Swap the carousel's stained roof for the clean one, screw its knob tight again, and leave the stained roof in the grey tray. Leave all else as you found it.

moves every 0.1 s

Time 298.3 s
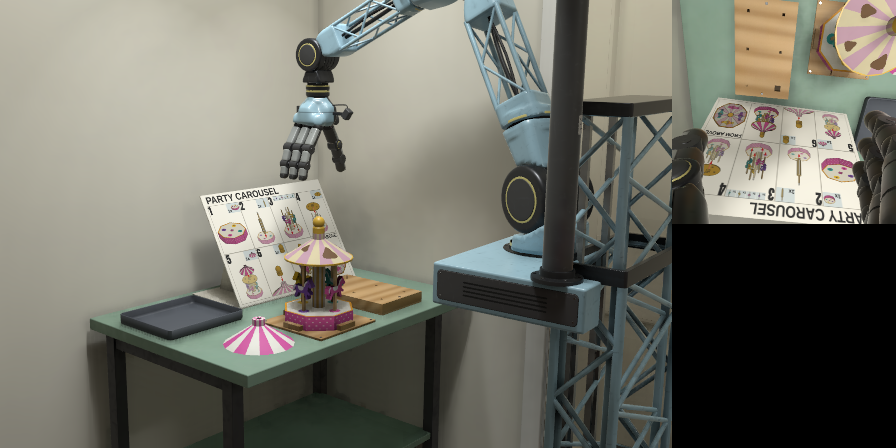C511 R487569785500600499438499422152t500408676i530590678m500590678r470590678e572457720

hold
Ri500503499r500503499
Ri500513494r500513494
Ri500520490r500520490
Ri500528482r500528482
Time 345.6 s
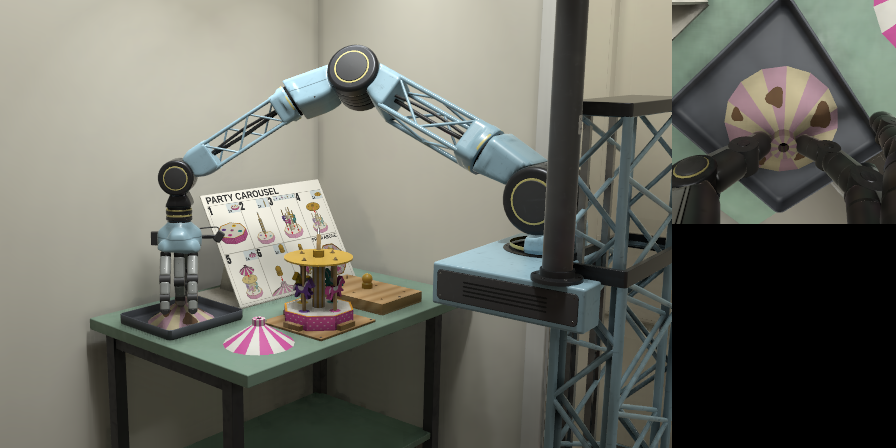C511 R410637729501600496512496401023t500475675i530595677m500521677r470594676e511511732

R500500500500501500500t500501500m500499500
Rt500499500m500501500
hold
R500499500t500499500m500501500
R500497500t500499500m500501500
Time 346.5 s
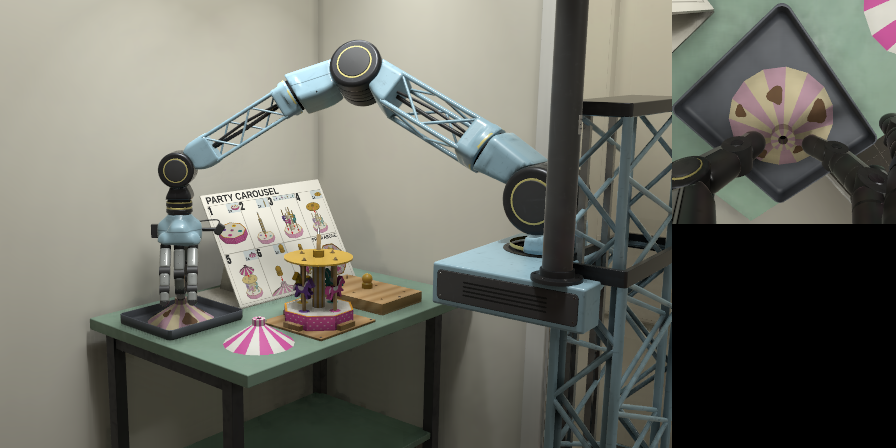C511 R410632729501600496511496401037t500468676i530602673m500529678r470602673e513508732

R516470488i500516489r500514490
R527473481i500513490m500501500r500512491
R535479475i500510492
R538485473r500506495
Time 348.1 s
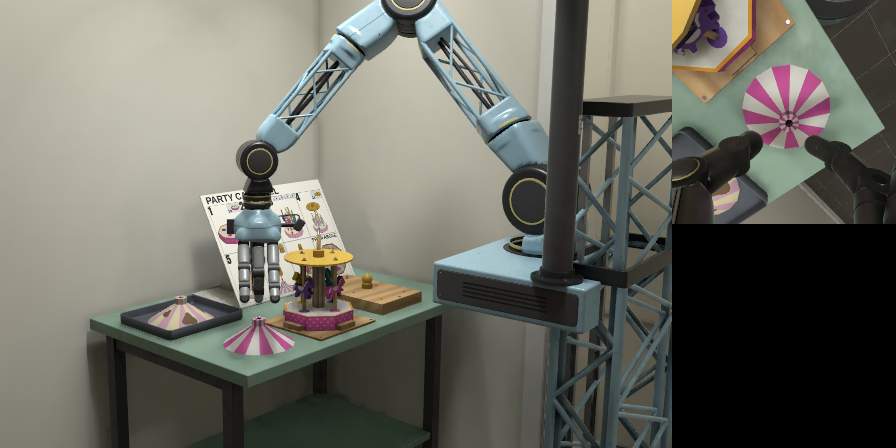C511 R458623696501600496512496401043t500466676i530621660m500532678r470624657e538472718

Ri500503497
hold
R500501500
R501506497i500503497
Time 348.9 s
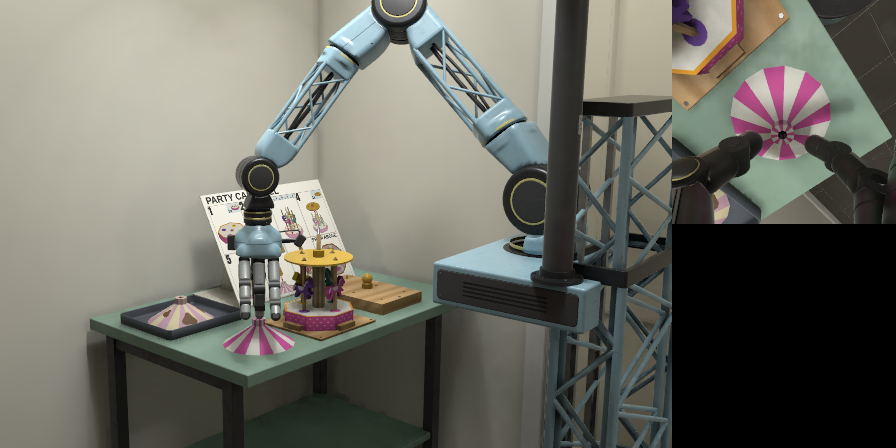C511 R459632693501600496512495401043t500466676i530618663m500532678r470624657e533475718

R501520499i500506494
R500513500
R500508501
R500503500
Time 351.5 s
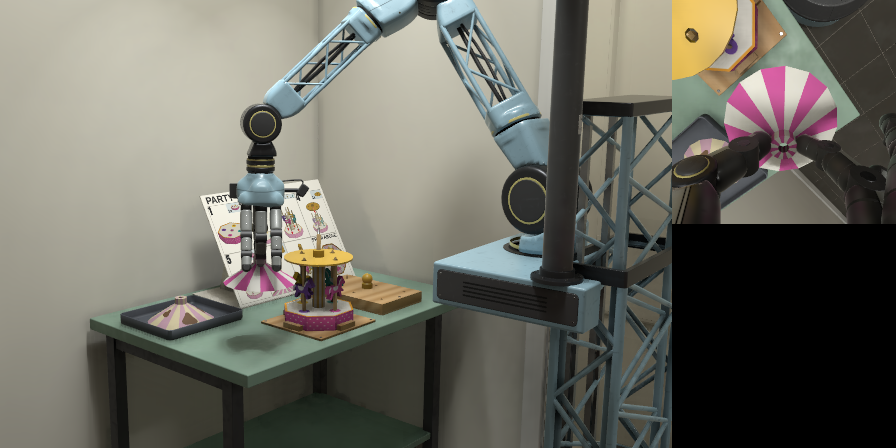C511 R460600695499600496511496401023t500475675i530601673m500521678r470605673e552461713

R506447506i500495502
R507448509
R511451513
R516456518i500498501r500503498
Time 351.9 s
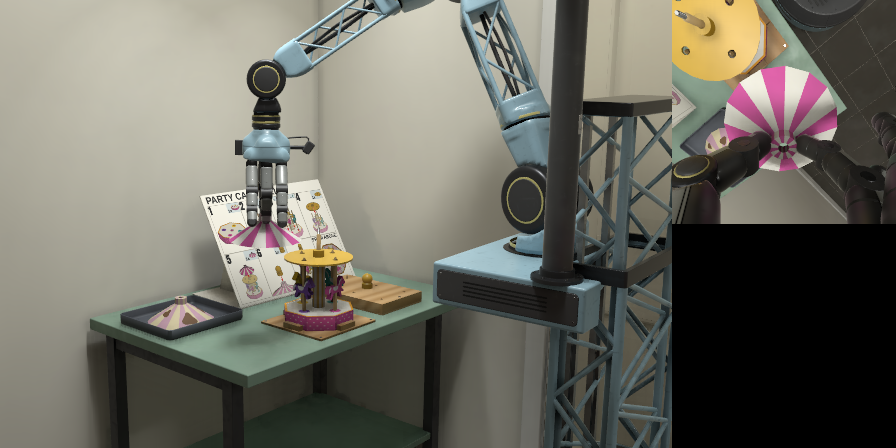C511 R462581697499600496512496401023t500475675i530597675m500521677r470605672e565454707

R524471528
R530486536500499499500
R533496541
R534500541500500499500
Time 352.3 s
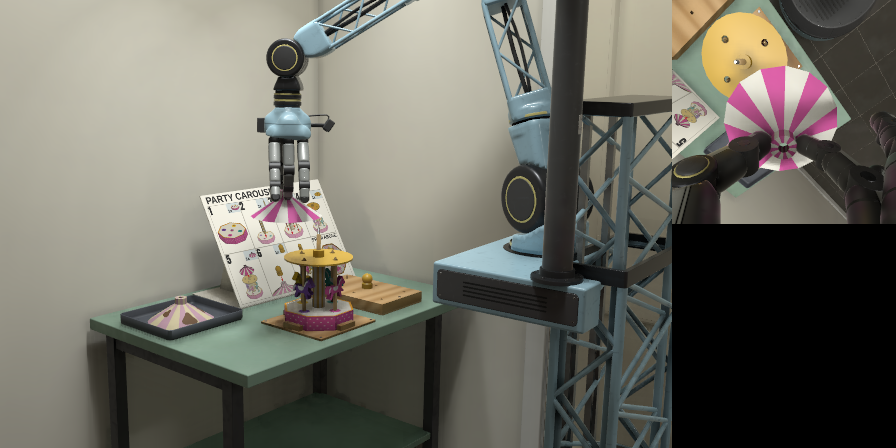C511 R474570712499600496512496401023t500475675i530595676m500521677r470605673e578449702

R535505540
R533510538
R525522530
R516533520
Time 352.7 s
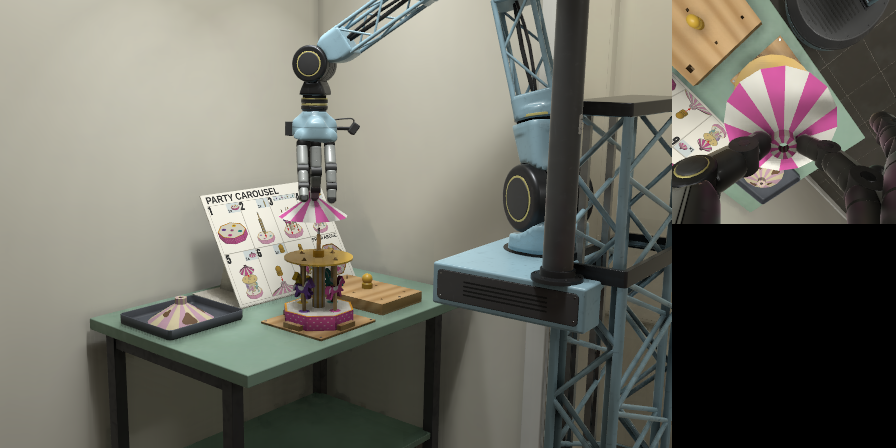C511 R486573727500600495512495401023t500475675i530595676m500521677r470605673e584448703

R507536509
R502531502
R500521499
R500513500
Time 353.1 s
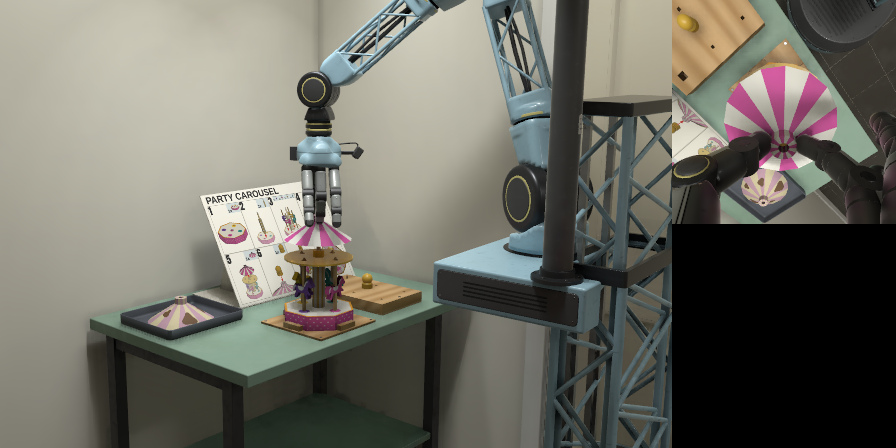C511 R489587730500600495512495401023t500475675i530595676m500521677r470605672e580451710

R501506500
hold
hold
hold
R500500500
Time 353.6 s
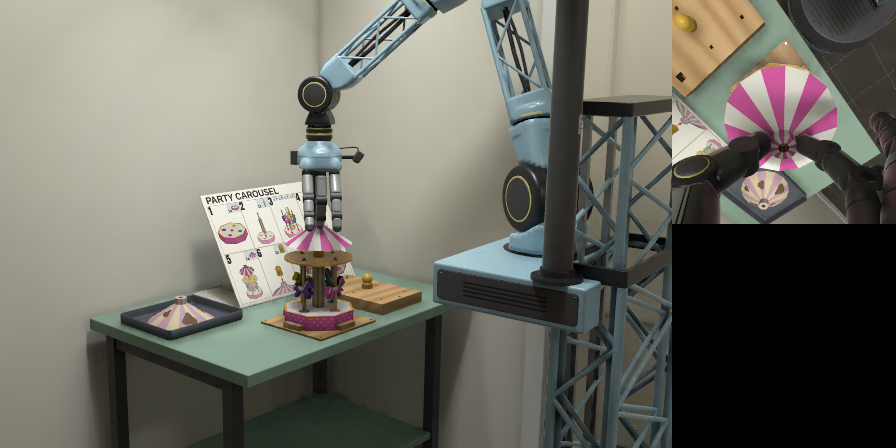C511 R489590730500600496512496401023t500475675i530595676m500521677r470605672e579451711

R500502500
R501503500499500501500
R501504500
R501505500
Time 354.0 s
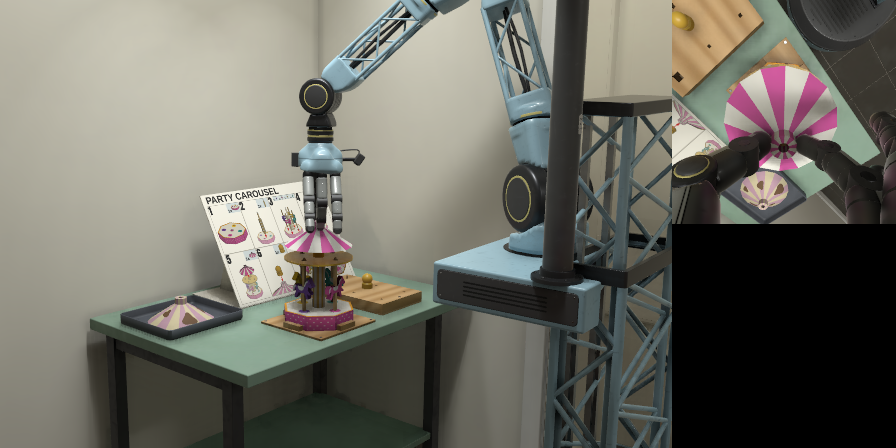C511 R490591730499600495512495401023t500475675i530595676m500521677r470605672e579451711

R500506500
R499505500
R500505500
R500505499
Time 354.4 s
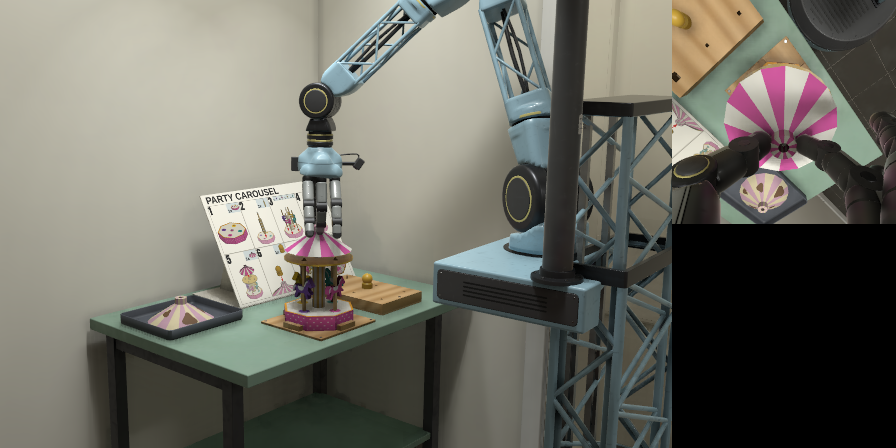C511 R489594730499600495512495401023t500475675i530595676m500521677r470605672e578452713

R500505500
R501505500
R501505500
R500505500
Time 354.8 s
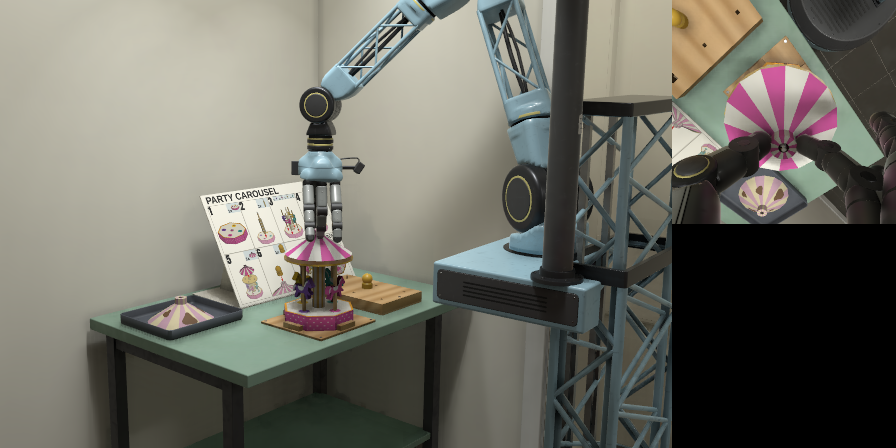C511 R490596730499600495512495401023t500475675i530595676m500521677r470605672e577453714

R500505500
R500505500
R500505500
R500504500
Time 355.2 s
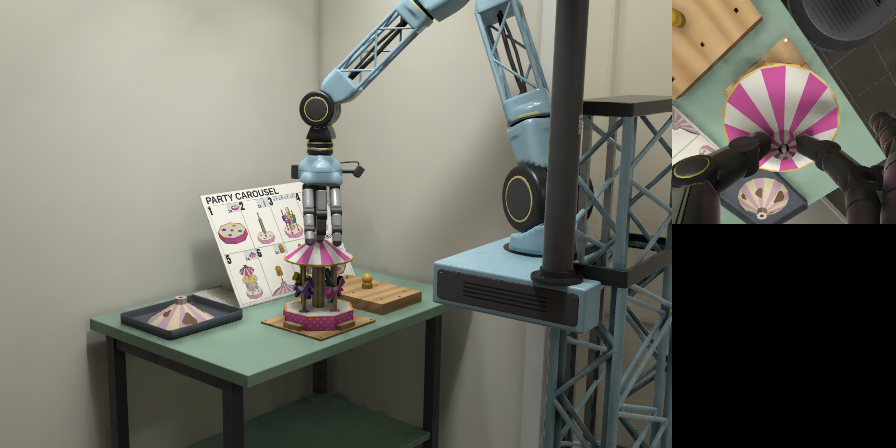C511 R489598730499600495512495401022t500476675i530595676m500521677r470605672e576454715

R500499500
hold
R500500500
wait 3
Rt500507498m500488496
Rt500503500m500496499r500501499
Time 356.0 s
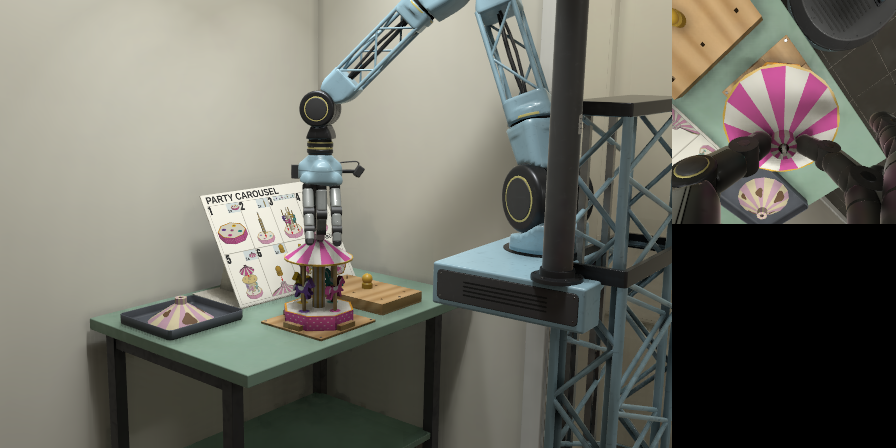C511 R490598730499600495512495401023t500475675i530595676m500521677r470605672e576453715

R500500500500501500500t500499500m500501500r500501500
hold
R500500500r500502499
R500498500t500499500m500501500
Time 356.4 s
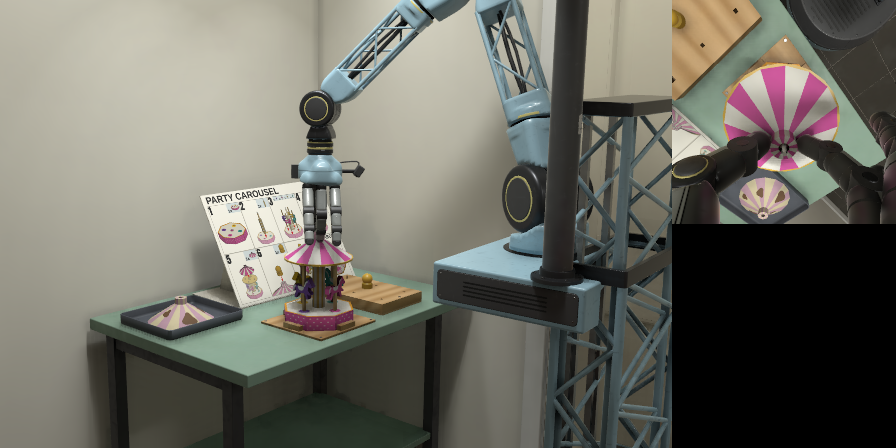C511 R490598730499600495511495401026t500474676i530595676m500523678r470605672e576453715

R500492500t500497500i500502499m500503500
R501485500501500500500t500493500i500510495m500507500r500506496
R505478501t500492500i500517491m500508500r500510493
R511475504t500494500i500522486r500508494
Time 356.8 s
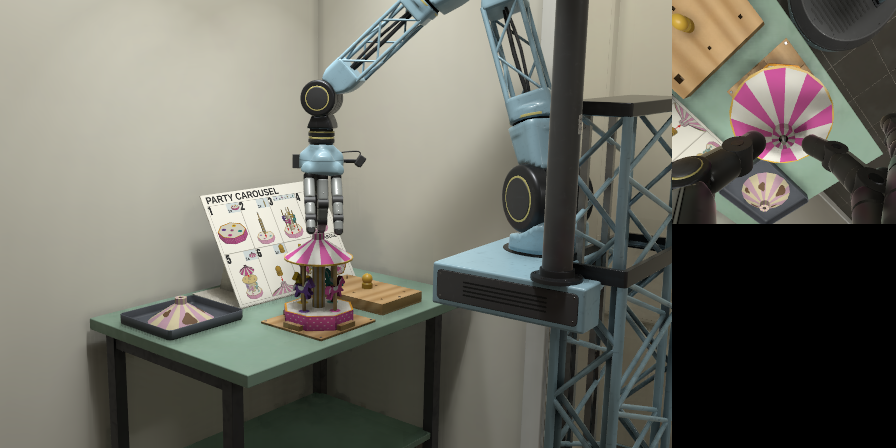C511 R490592730499600496511496401037t500469676i530604672m500529678r470610669e579451711

R526483512r500507495
R539495521501500499500i500512491r500508494
R544506528i500508494r500510492
R541512531
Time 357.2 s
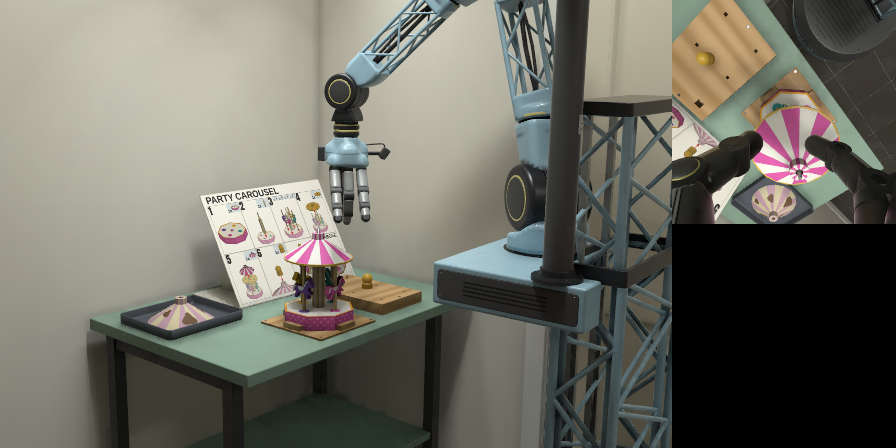C511 R504588738499600497511497401043t500466676i530622659m500532678r470619662e588447704

R535517535i500502498
R529520539501499500500i500502498r500503497
R523522542
R517523543r500502498
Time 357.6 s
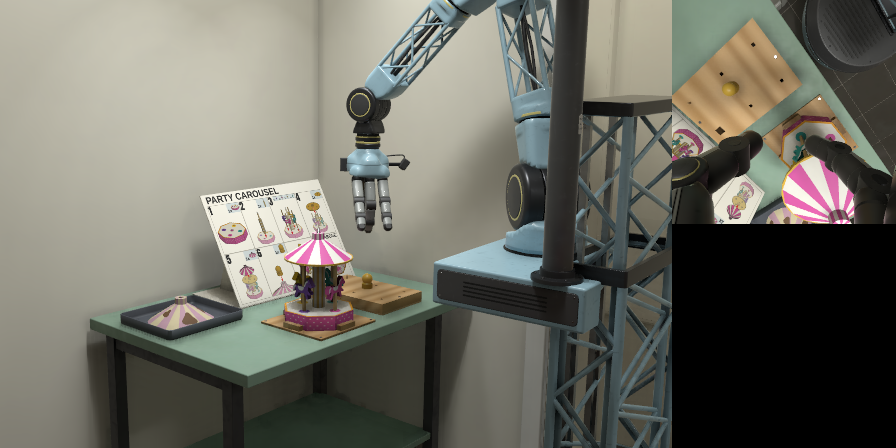C511 R518598757499600497512497401043t500466676i530622659m500532678r470622660e591450712

R511526544r500504497
R506529544502500499500
R501532541r500502498
R498535536
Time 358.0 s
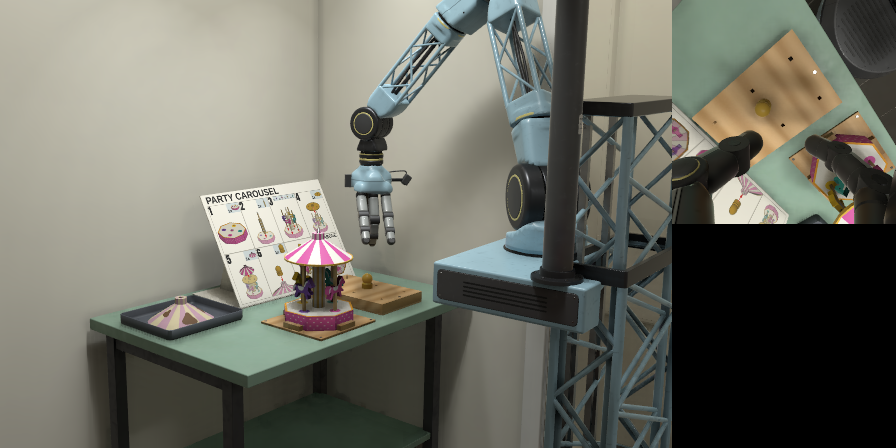C511 R520609773500600498513498401043t500466676i530622659m500532678r470625657e589458730

R497535527502500500500
R497532518i500503497
R497524509
R498517504502500500500
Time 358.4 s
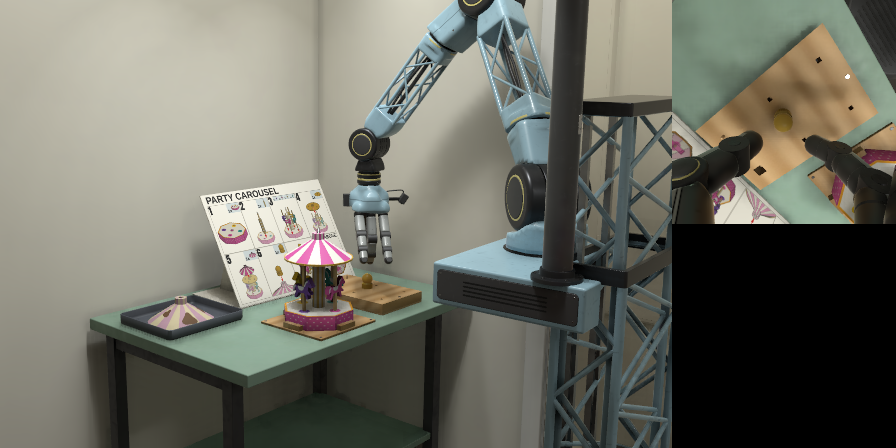C511 R519623782500600499513499401043t500466676i530622660m500532678r470625657e585467742

R499509501i500504496
hold
hold
hold
R500506499
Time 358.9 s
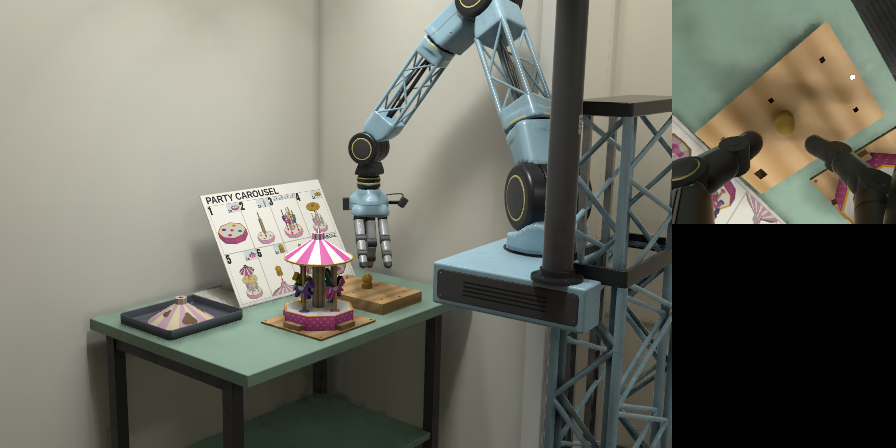C511 R519625782500600500513500401043t500466676i530622659m500532678r470625657e583467743

R500514499
R500521499
R499524500
R500523499
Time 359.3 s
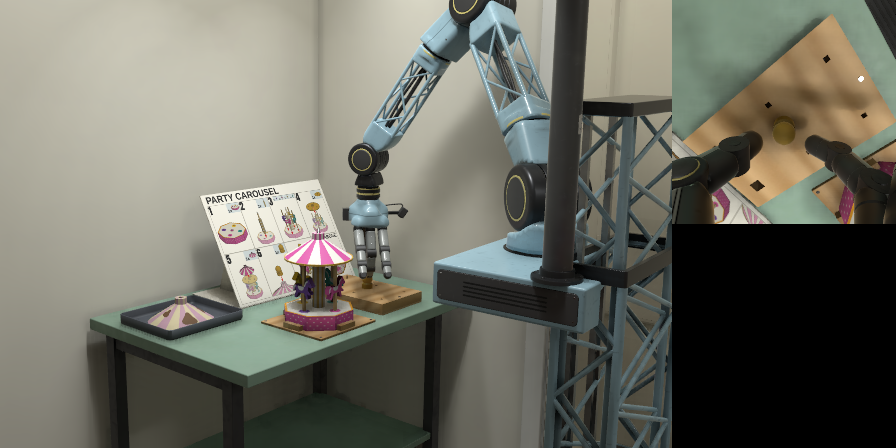C511 R519633782500600500512500401043t500466676i530622659m500532678r470625657e580471747

R500520500
R500513500
R500508500
hold
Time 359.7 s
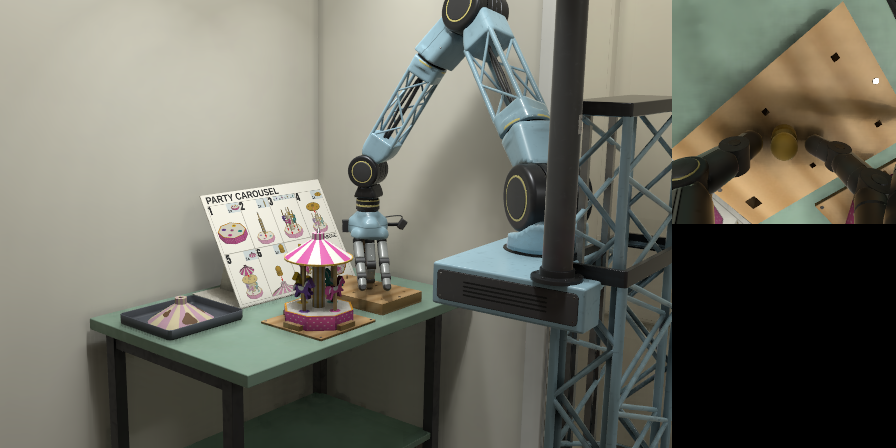C511 R519639782500600500512500401043t500466676i530622659m500532678r470625657e577475750

hold
hold
R500501500t500503500i500503497m500497500
R500501500500499500500t500507500m500494500
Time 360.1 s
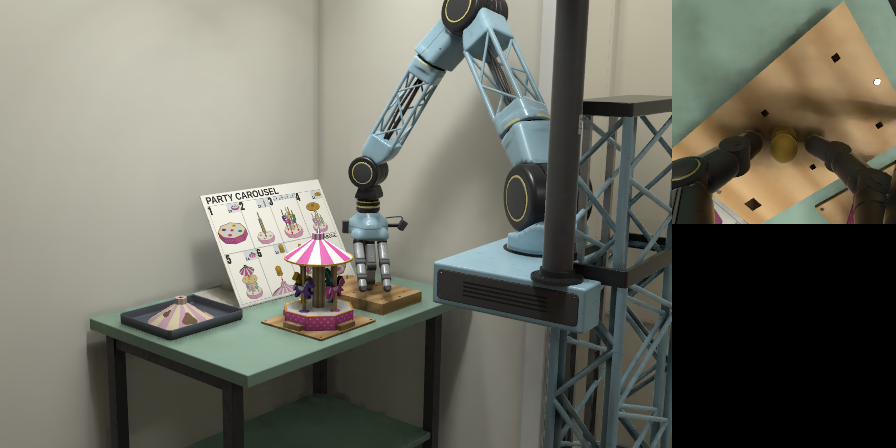C511 R519639782500600500513500401041t500467676i530622660m500531678r470625657e577475750

Rt500510500m500490500
R500500500t500511500m500489500
Rt500502499i500503497m500497499r500499501
Rt500505499i500501499m500492498r500495504
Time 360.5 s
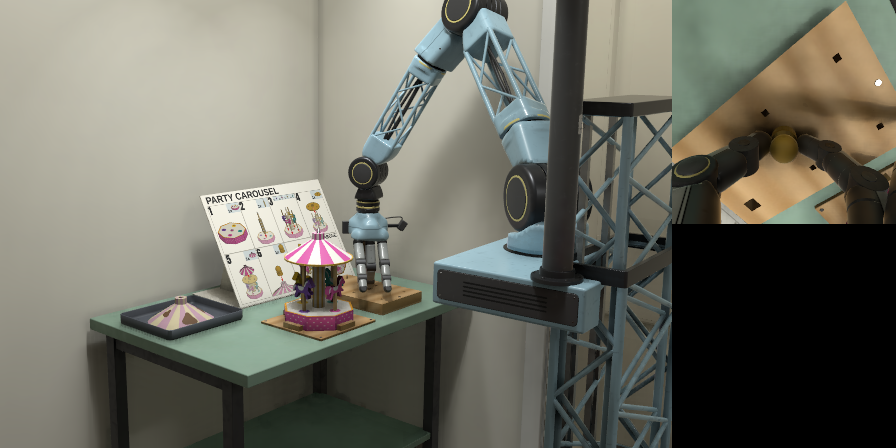C511 R519639782500600500513500401024t500475676i530621660m500522678r470625657e577475750

Rt500508497i500497503m500488495r500493506
R500499500t500510497i500494505m500486496r500493506
R500493499500497500500i500492506r500492506
R500486498500494500500i500492506r500492506
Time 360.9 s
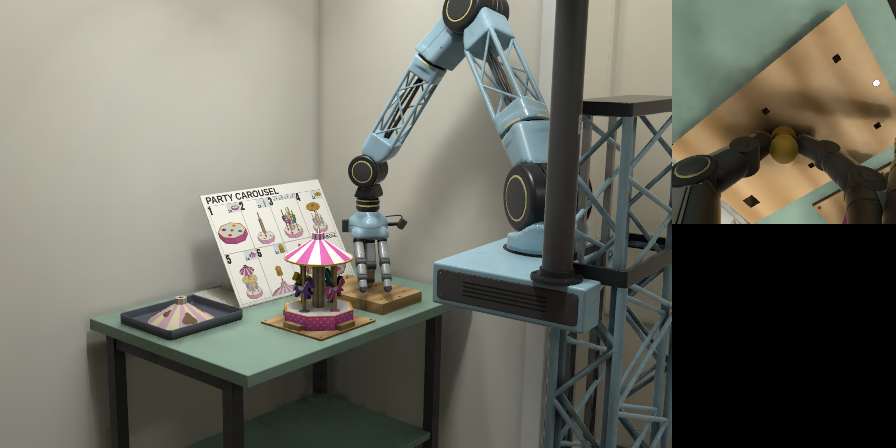C511 R519638782500600500516500401021t500477675i530614666m500521677r470615665e577474750

R501478493500492500500i500494504r500492506
R502472487500492500500i500495503r500492505
R503467477500492500500i500496503r500492505
R502464469500493500500i500495503r500493504
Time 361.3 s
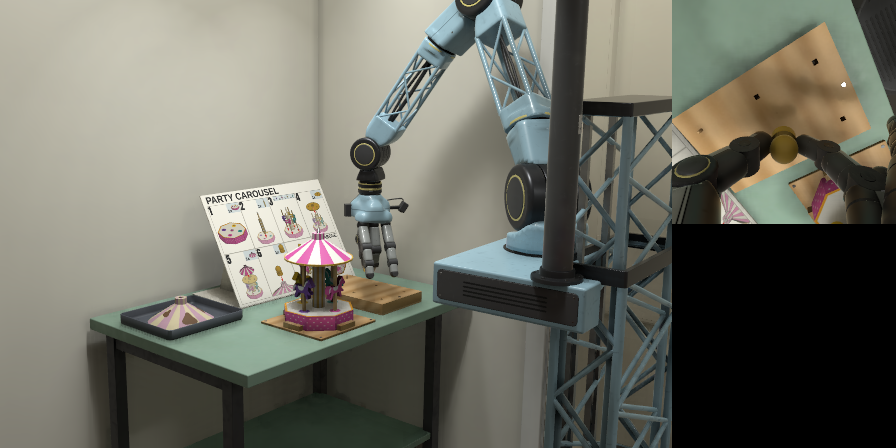C511 R519625775500600500528501404021t500477675i530608670m500521677r470606671e583467742

R500463463500493500500i500495503r500493504
R497464462499492500500i500499501r500494503
R494465462499492500500i500498501r500495502
R491466463499492500500r500496502
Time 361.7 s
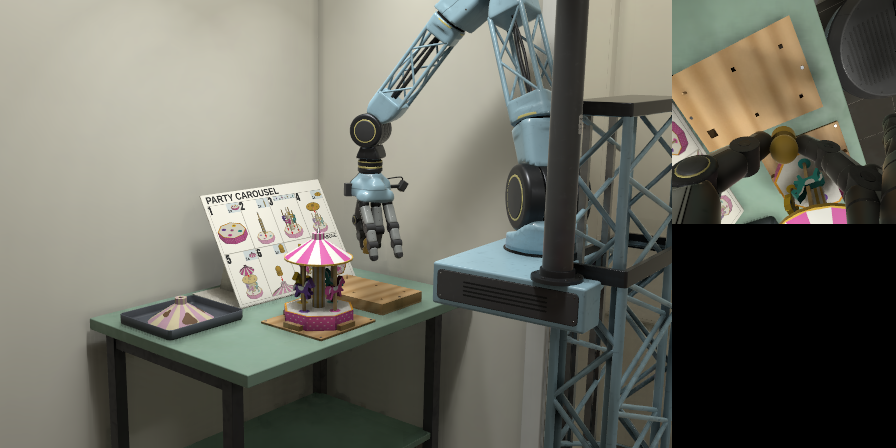C511 R518610759499600501539501408021t500477675i530604673m500521677r470599675e589456726

R486466463499492499500i500499500r500496502
R482466465499493499500i500499500r500496502
R477467467499493500500i500498501r500497501
R474468469499492500500i500496502
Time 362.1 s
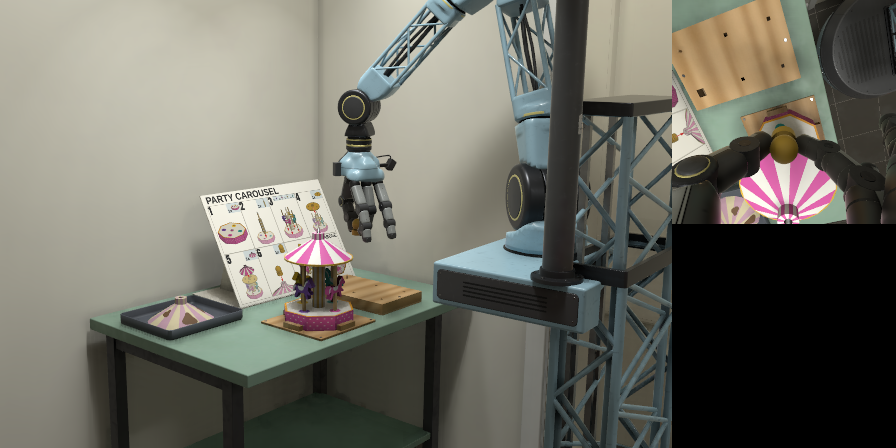C511 R510595744500600501549501413021t500477675i530602673m500521677r470594677e590449710

R470469471499492500500
R465472474499492500500
R463477477499492500500i500497501
R464485482499492500500
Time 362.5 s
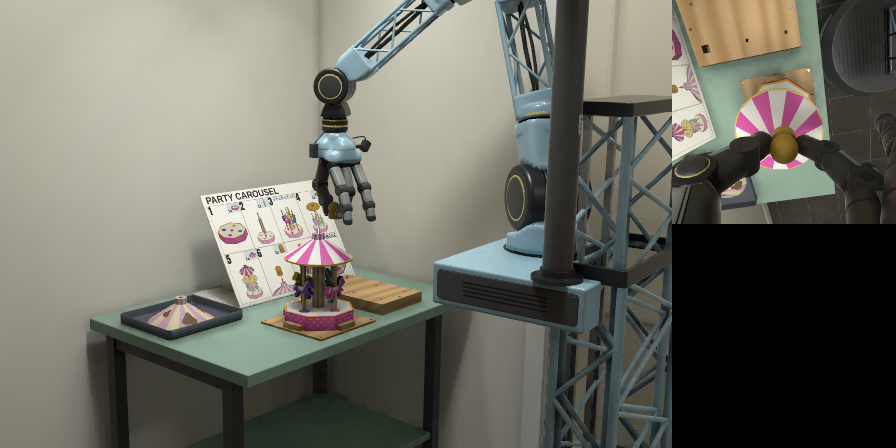C511 R496584733500600501559501419021t500477675i530598675m500521677r470594676e588448705

R472498487499493500500
R481510492499493500500i500497501
R491513497499492501500
R497509500500493501500
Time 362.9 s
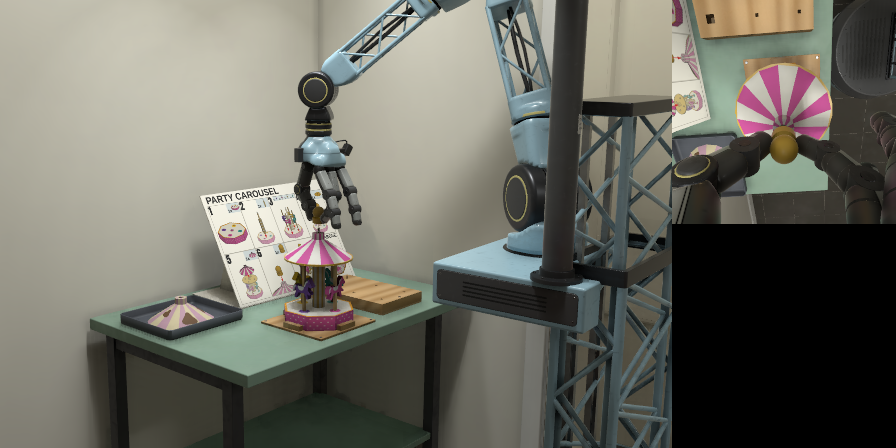C511 R489587730500600500568500426021t500477675i530595676m500521677r470594676e582451712

R501504500500496501500
hold
hold
R500500500
hold
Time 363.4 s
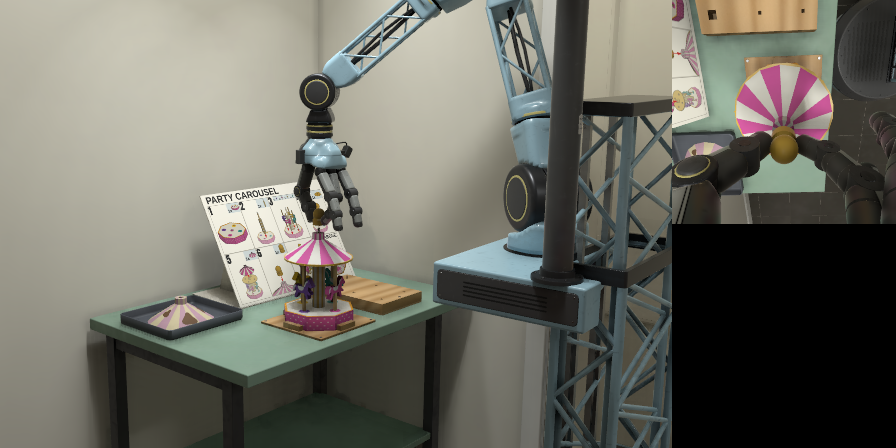C511 R489588730499600500569500428021t500477675i530595676m500521677r470594676e582451713

R500501500
R500501500
R500502500
R500503500
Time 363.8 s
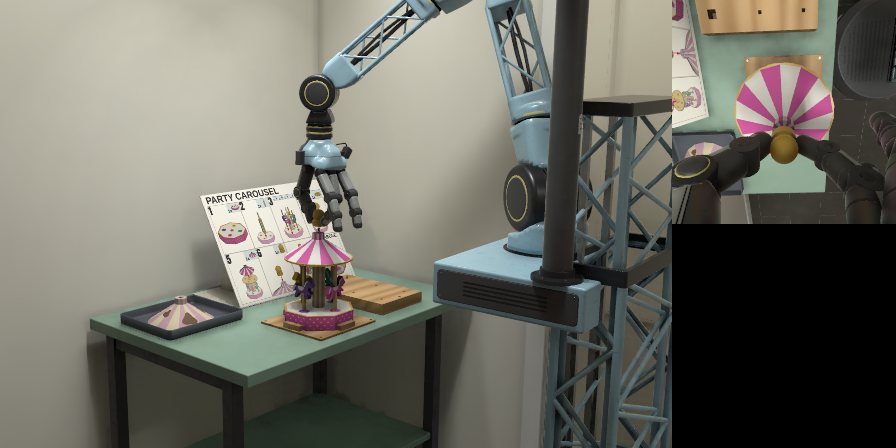C511 R489589730499600500569500428021t500477675i530595676m500521677r470594676e582451713

R500505500
R500505500
R500505500
R500505500
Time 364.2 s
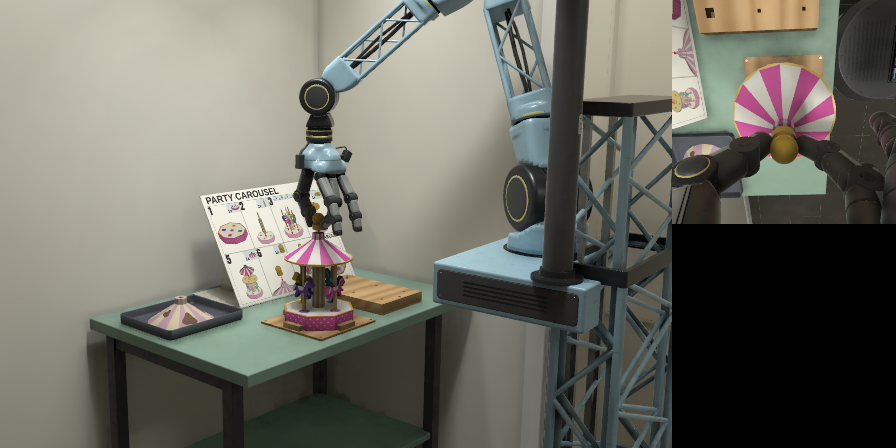C511 R489591730499600500569500428021t500477675i530595676m500521677r470594676e581452715

R500506500
R500505500
R500503500
R500500500
hold
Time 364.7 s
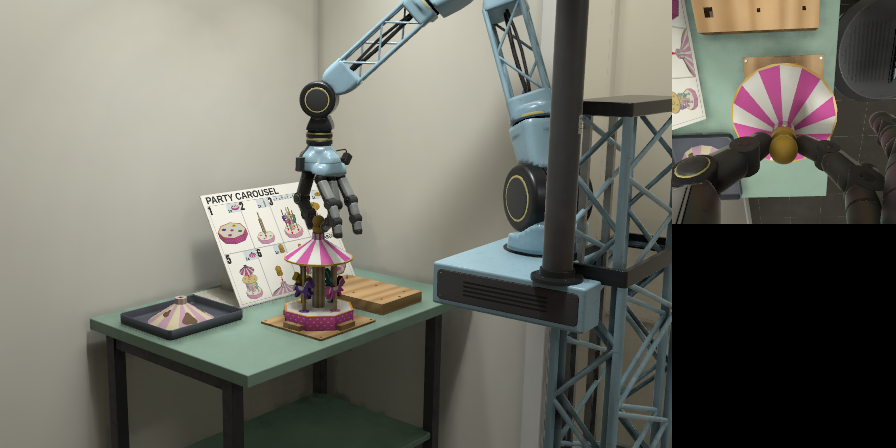C511 R489592730499600500569500428021t500477675i530595676m500521677r470594676e581453715

hold
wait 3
R500500500500511500500t500510497i500501500m500484494r500501499
R500500500500524500500t500516494i500502499m500476490r500502499
R500500499500535500500t500517494i500501500m500474489
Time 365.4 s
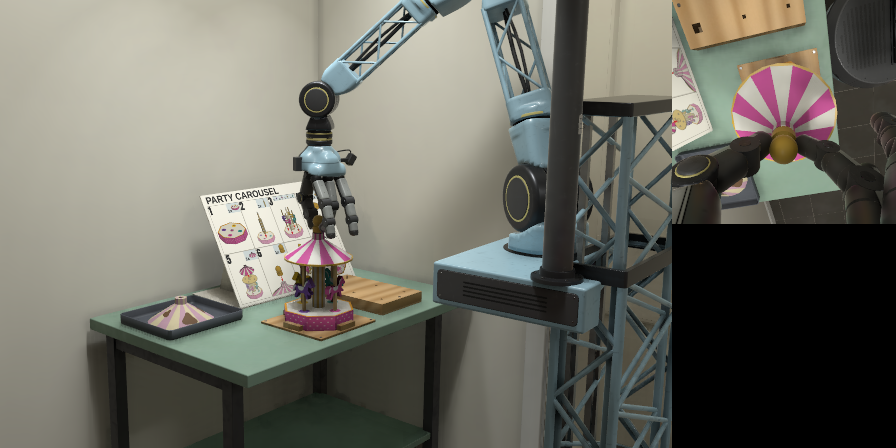C511 R489592730500600500551500414020t500477675i530596676m500520677r470595676e580452714

R500500500500542500500t500518493m500473488r500501500
R500500500500546500500i500499500m500474489r500499501
R500500500500546500500
R500500500500546500500
